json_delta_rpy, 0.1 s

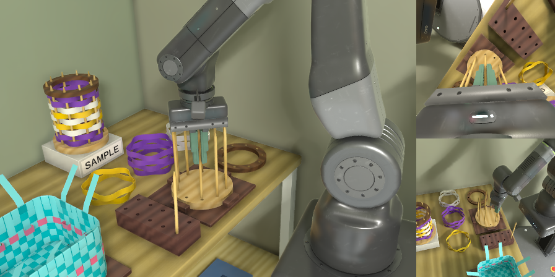R 381 -41 130, 0 0 -100, 82 57 1, 5. Camera -23 680 613, 41 -78 -47, -89 -45 -4

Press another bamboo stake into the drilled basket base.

{"arm": {"position": {"x": -0.1, "y": 0.1, "z": -4.1}, "grip": 0.00}}
